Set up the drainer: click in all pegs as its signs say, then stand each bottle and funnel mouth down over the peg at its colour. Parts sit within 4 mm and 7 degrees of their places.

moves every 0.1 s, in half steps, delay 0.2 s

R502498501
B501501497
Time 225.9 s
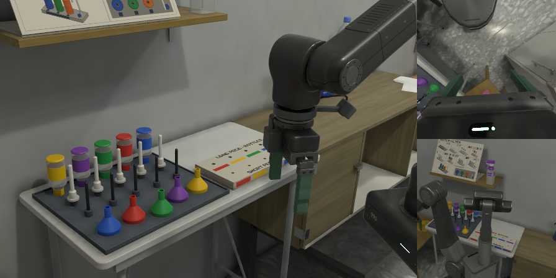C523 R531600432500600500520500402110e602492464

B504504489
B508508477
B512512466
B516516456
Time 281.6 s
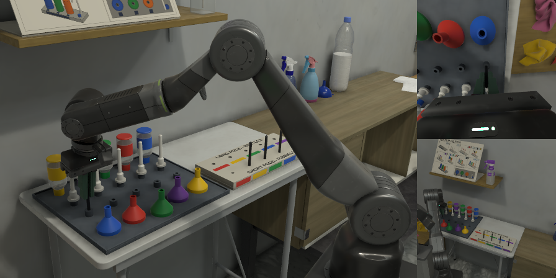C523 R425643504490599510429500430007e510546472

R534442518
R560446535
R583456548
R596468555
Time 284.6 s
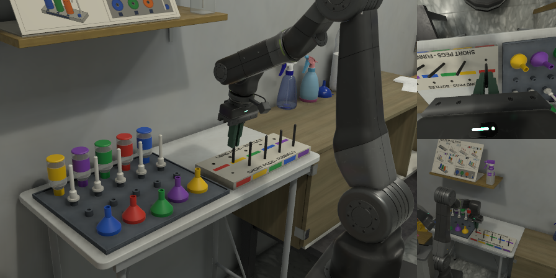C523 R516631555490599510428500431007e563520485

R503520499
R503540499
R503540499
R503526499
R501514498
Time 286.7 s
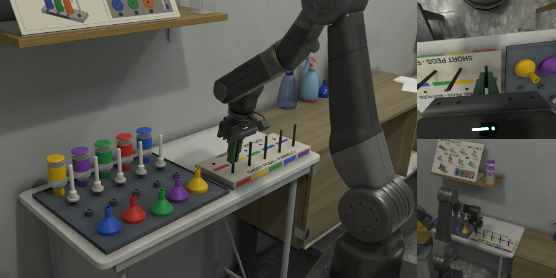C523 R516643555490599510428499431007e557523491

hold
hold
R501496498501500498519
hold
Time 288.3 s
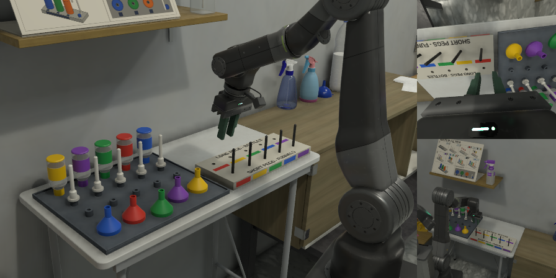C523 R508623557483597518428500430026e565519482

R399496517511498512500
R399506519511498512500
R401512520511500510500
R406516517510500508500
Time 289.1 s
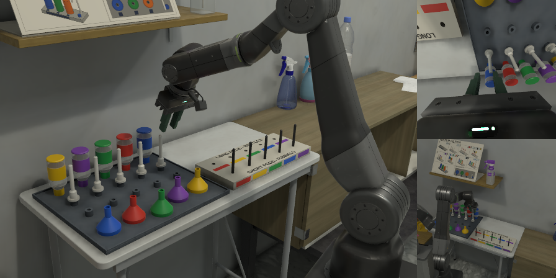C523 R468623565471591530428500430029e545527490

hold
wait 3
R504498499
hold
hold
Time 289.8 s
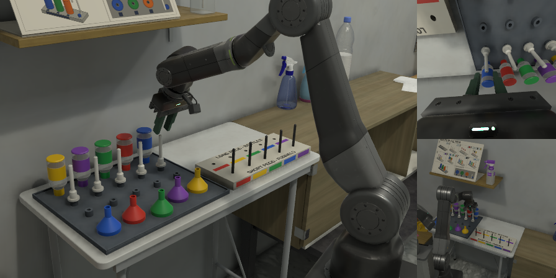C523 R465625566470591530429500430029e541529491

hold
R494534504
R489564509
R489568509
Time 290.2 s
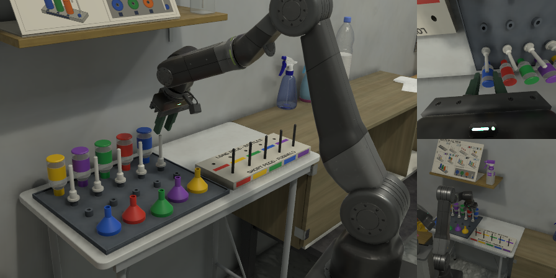C523 R465625566470591530429500430029e542528491

R494546506
R499524502
hold
hold
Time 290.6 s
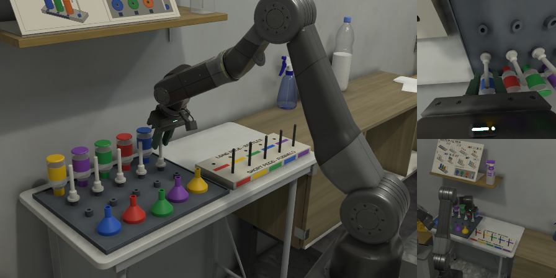C523 R463638568470591530429500430029e535533496

R501496498500500500471
hold
hold
hold
hold
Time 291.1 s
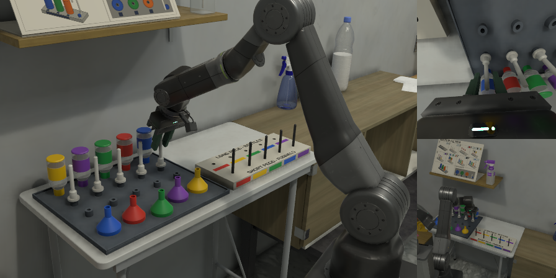C523 R463638568470591530429500430029e535533496

hold
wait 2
R500482500
R504466501
R523460512
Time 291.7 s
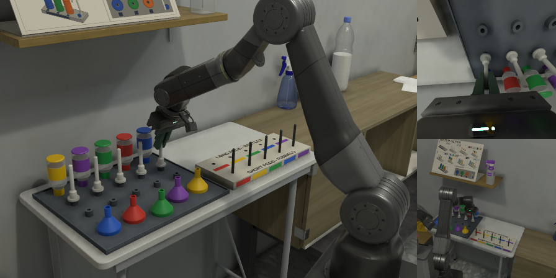C523 R463638568470591530429500430009e535533496

R545464523
R568472537
R587480548500502500500
R596488555
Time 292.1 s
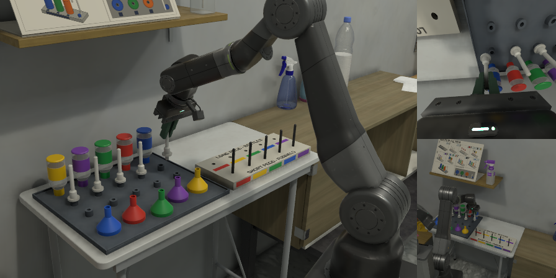C523 R469630571470591530429500429009e540531495

R596494555
R596496555
R596496553
R594496552
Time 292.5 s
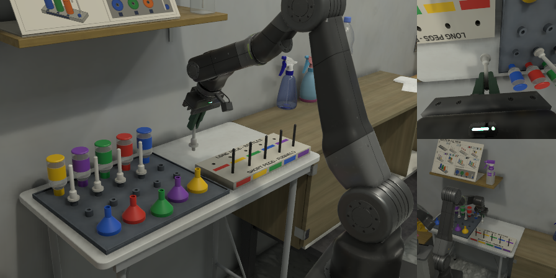C523 R489628583470591530429500430009e549528498

R594496552
R594494554501502498500
R594494552
R594496552
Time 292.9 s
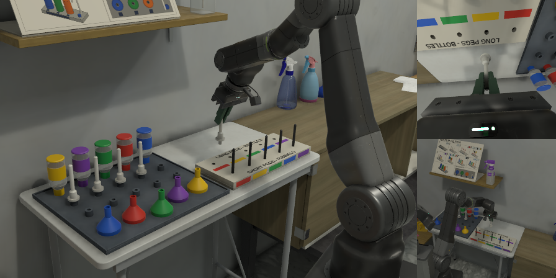C523 R510628595470591530428500430009e557527503

R596496553
R596496553
R594496552
R592498552
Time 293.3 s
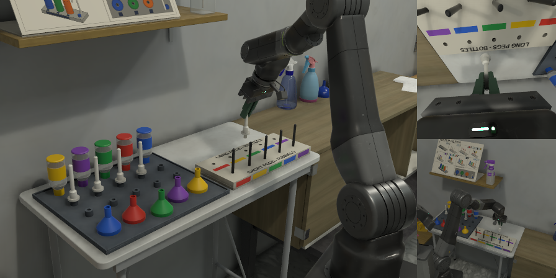C523 R530627606471591530428500431009e564528509

R587502548
R568508537
R546512526502502501500
R522508511
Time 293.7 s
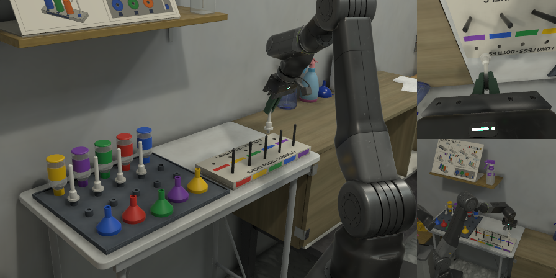C523 R550628618471591530428500431009e570530516

R508500503
hold
hold
hold
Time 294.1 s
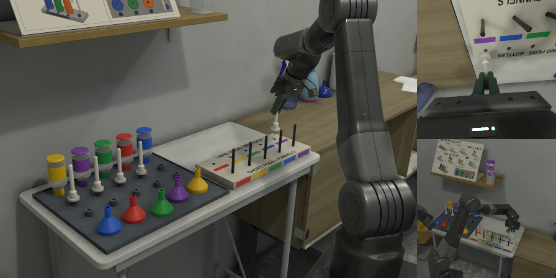C523 R554629620471591531427500431009e573532520

hold
R497498495
hold
hold
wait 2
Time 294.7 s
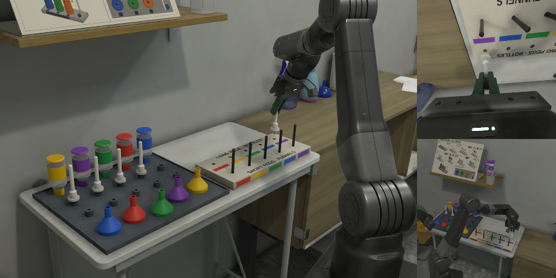C523 R554629620471591531427500431009e572532519

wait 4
R501516498
R501530498
R499528496
R498514493
R499510497
R502514501
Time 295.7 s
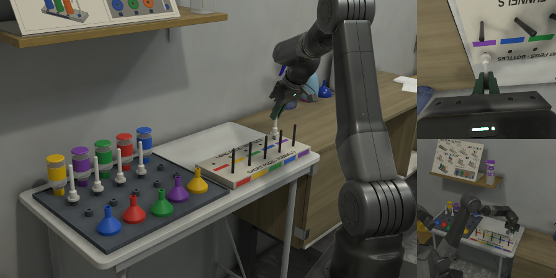C523 R554634620471591531428500431009e572533521

R500516500
R500518500
R498512499
hold
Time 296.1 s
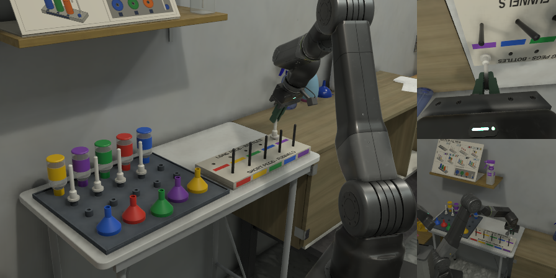C523 R554636620471591531427500431009e572534522

hold
R497522501
R496532501
R496534501
hold
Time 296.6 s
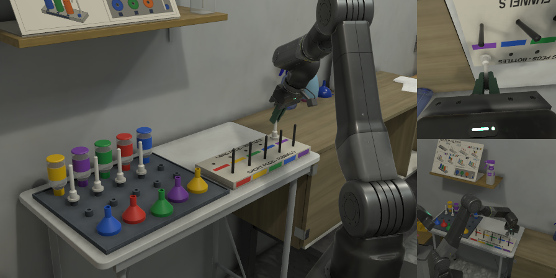C523 R554637620471590531427500431009e572534523

R498512499
R501498498
R501496498
hold
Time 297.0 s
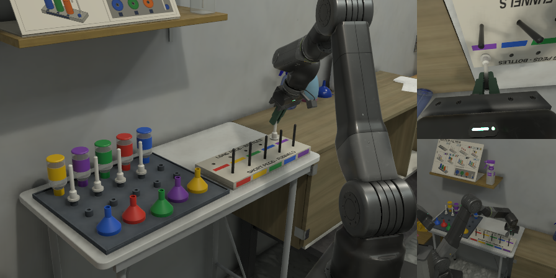C523 R554638620471590531427500431009e572534523

hold
R499496497500500500519
hold
hold
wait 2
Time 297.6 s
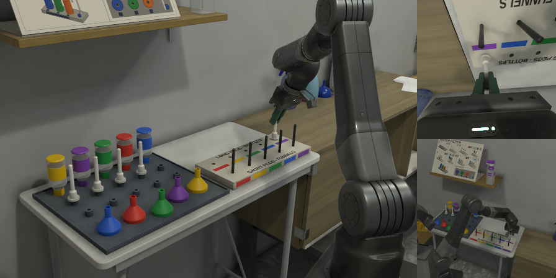C523 R554638620471590531427500431009e572534523

hold
R504480495
R506446489
R504416480
R499400472
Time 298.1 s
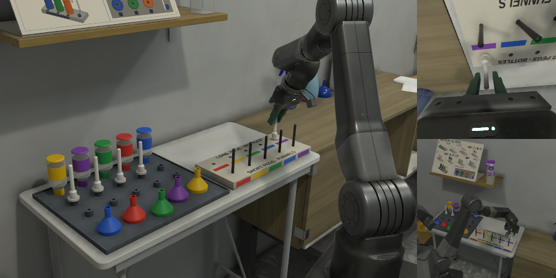C523 R554636620471591531427500431028e572534522

R486404460
R469418441
R450446429498498499500
R433476423
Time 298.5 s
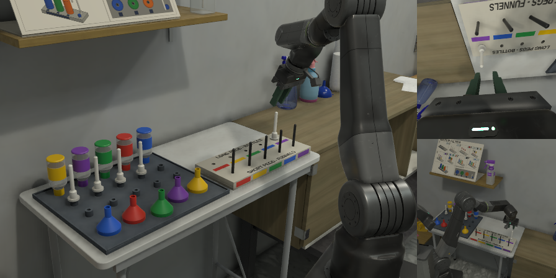C523 R553617614471590531427500431028e574527510

R422502424
R416510428
R412512435
R409512438
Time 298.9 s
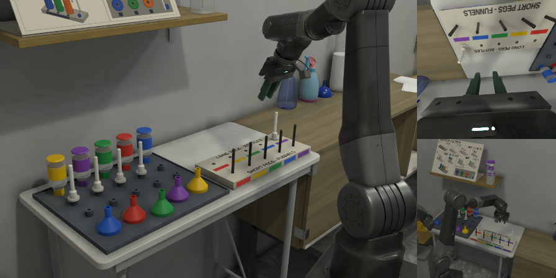C523 R539611598471591530428500431028e572522496

R406514441
R404512445
R404512447
R403512449
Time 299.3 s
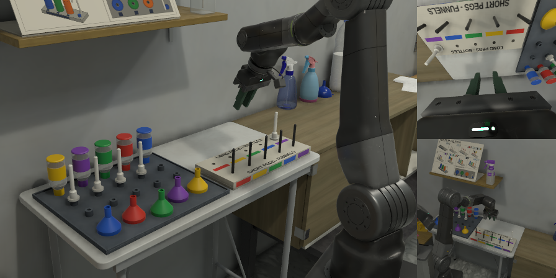C523 R520614585471591530428500431028e568520490

R403514449500498500500
R401514450
R400512452
R402512453
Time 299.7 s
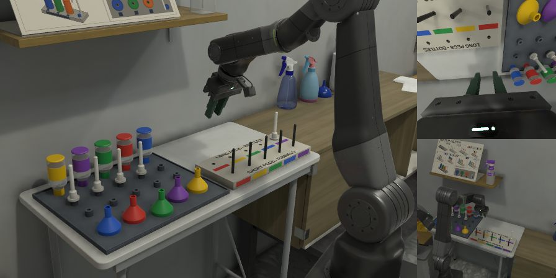C523 R499617575471591530428500431028e561521488

R402512453
R402512453
R402512453501498503500
R406514454
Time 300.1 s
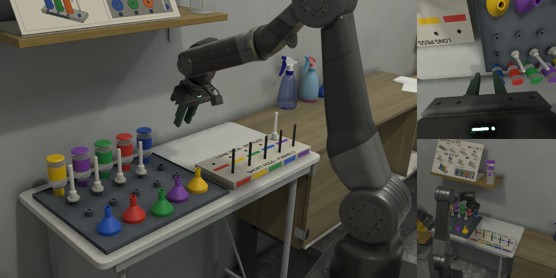C523 R477620565471591530428500430028e550524488

R419516459
R439516469
R464512482
R487506494
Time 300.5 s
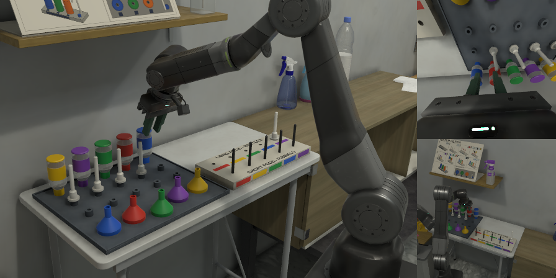C523 R457623555471591530429501430028e539529487

hold
hold
hold
hold
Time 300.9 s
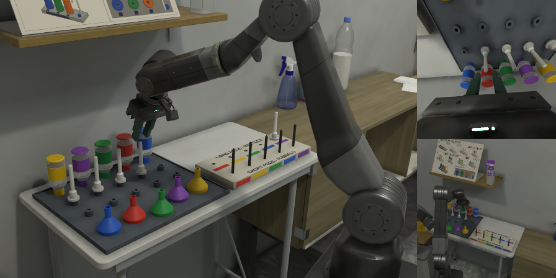C523 R452625553470591530429500430028e536530487

hold
R504498501
hold
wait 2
R497532503
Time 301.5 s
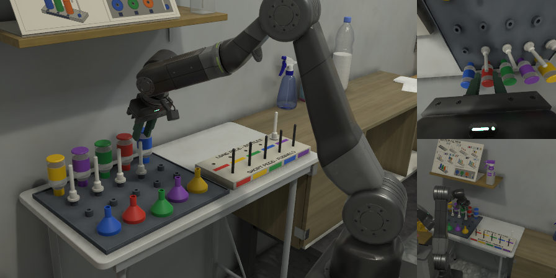C523 R452625553470591530429500430028e536530487

R491564508
R491570510
R496548507
R499522502
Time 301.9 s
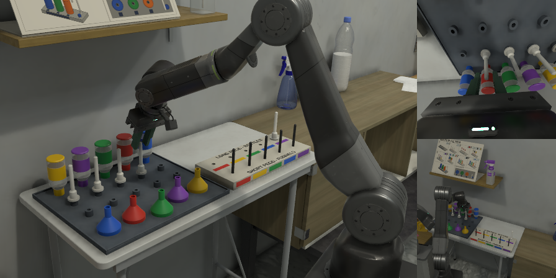C523 R450634554470591530429500430028e532533489

hold
R501498498
R503498499500500500472
hold
hold
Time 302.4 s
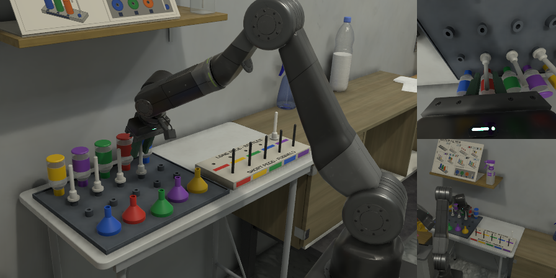C523 R450639555470591530429500430028e529535490

R500498500
hold
hold
hold
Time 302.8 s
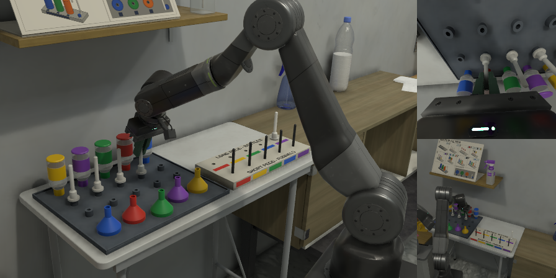C523 R450639555470591530429500430009e529535490

hold
R503482499
R506466502
R523458512
R544462525
R570472538
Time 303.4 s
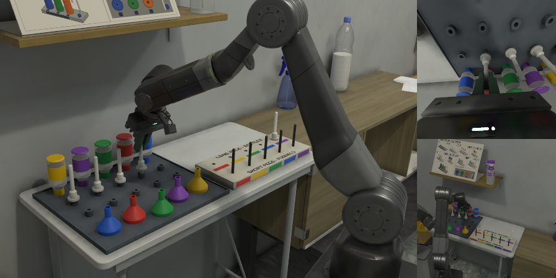C523 R451634555470591530429500430009e530534490

R587482550
R594490554500502500500
R596492555
R596496555
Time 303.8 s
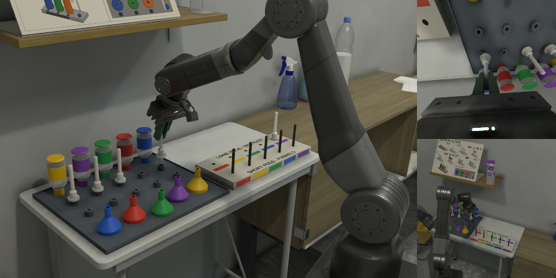C523 R466629565470590530429500430009e540529491

R596496555
R594496554
R594494552
R596496553
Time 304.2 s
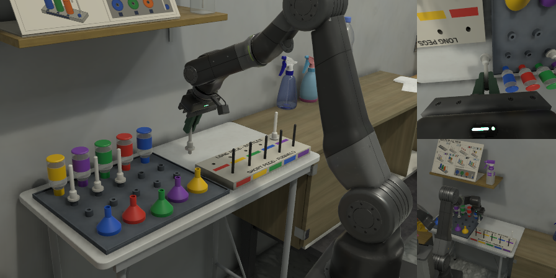C523 R486628576470591530428500430009e549526494

R596496555
R594496554
R594494552501502498500
R594496552
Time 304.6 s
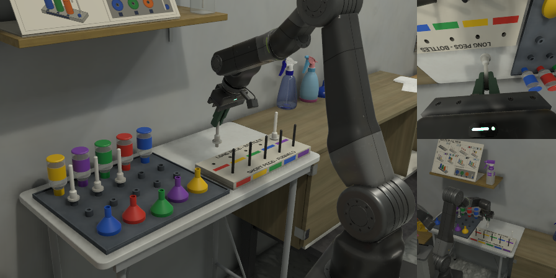C523 R507628588470591530428500430009e557525499

R594496552500502500500
R592500552
R587502550
R569508540
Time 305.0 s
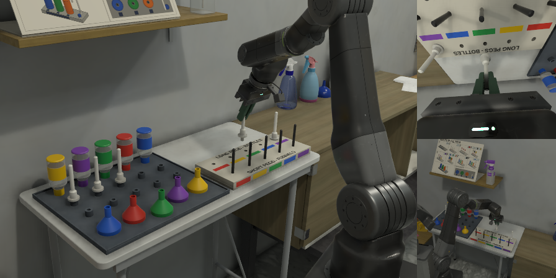C523 R527627600470591530428500431009e564526504

R546512526
R524510510
hold
hold
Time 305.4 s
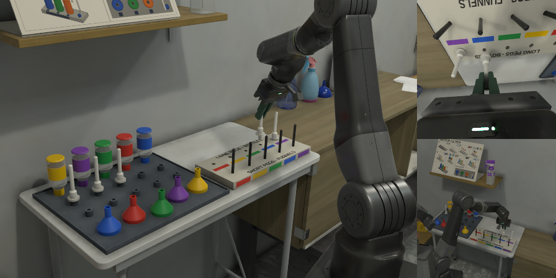C523 R540629608471591530428500431009e568528510

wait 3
R499498497
R497498495
hold
hold
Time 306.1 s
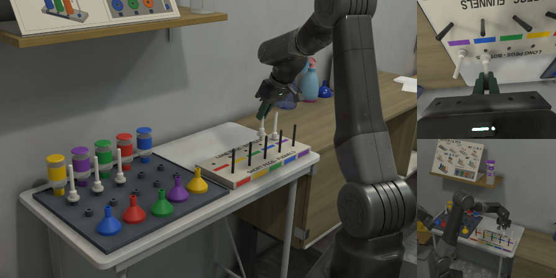C523 R541630608471591530428500431009e568528511

hold
R501514498
R503530499
R501528496
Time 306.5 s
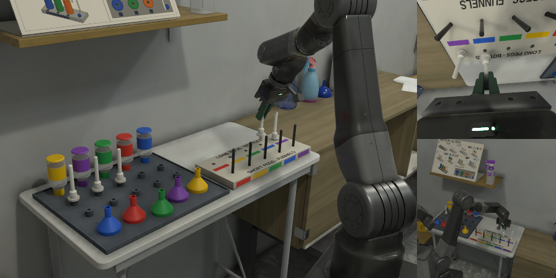C523 R540630608471591531428500431009e568528511

R497514495
R499510497
R502514501
R500516500
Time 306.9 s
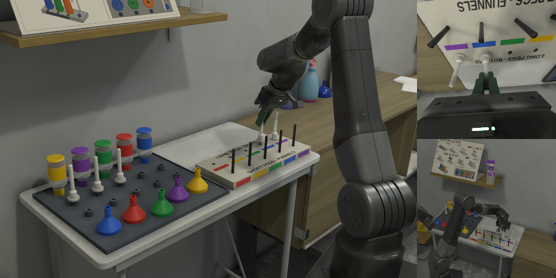C523 R540635607471591531428500431009e567529513

R500518500
R498512499
hold
R498512499
hold
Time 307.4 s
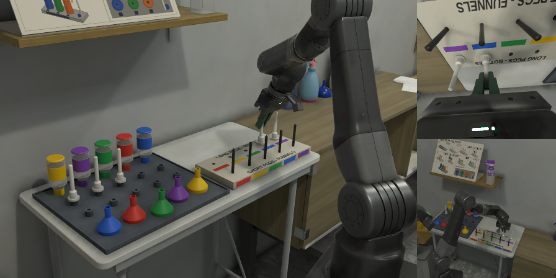C523 R541637607471591530428500431009e567530514

R498514499
R497522501
R497532501
R497534501
hold
R498512499
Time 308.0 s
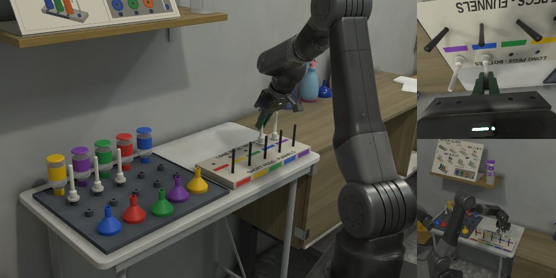C523 R541638607471591531428500431009e567530515

R501498498
R501494498
hold
hold
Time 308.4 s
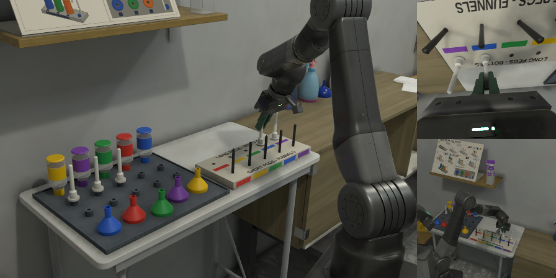C523 R540638607471590531428500431009e567530514

R501494498500500500519
hold
hold
hold
hold
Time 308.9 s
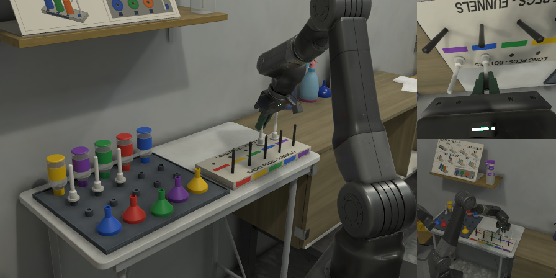C523 R540638607471591530428500431011e567530514

hold
R502482494
R504448489
R502418480
R499402470
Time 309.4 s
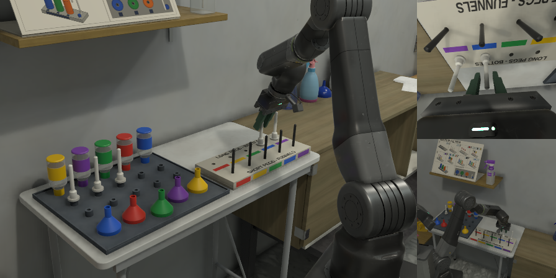C523 R541636607471591530428500431028e567529514

R487404458
R470416444
R449444431
R435478424500498500500
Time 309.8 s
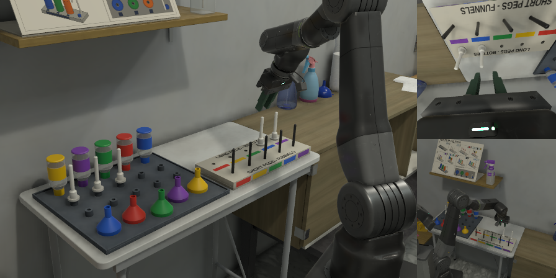C523 R540617601471591531428500431028e571523501

R423502422
R416512428
R413512433
R409514438
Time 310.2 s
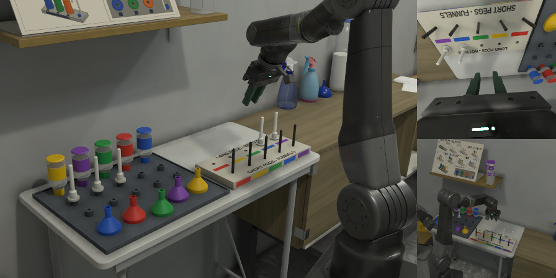C523 R527611586471591531428500431028e571519488

R406514441
R404514445
R404512447
R404512447
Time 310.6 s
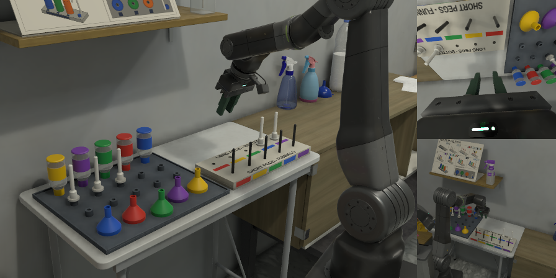C523 R507614573471591531428500431028e566519484

R403512449
R402512451
R402512453
R402512453500498500500
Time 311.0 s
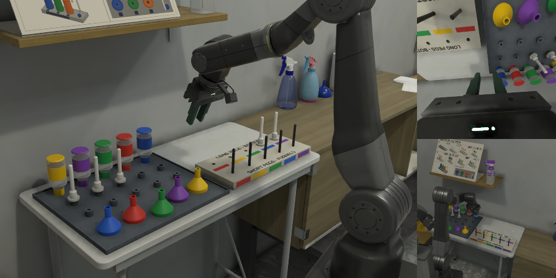C523 R486617562471591531428500431028e558521483

R402512451
R402512451499498502500
R404514453
R406514454
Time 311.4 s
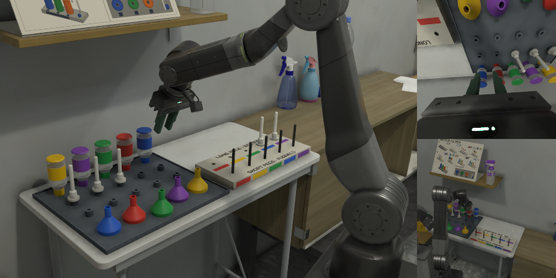C523 R464620552471591530428501430028e546525483

R418516460
R440516470
R466512482
R488504492
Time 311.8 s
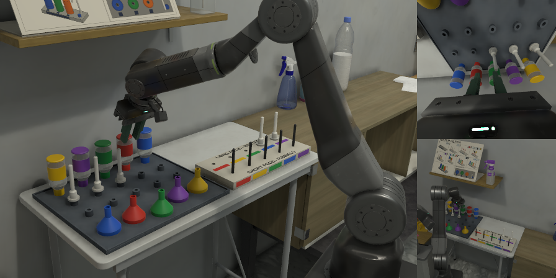C523 R444623542471591530429500430028e533531482

R500500500
hold
hold
hold
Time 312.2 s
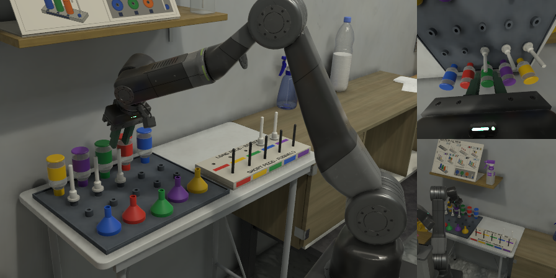C523 R439625540470591530429500430028e530533482

hold
R504498501
hold
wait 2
R496534505
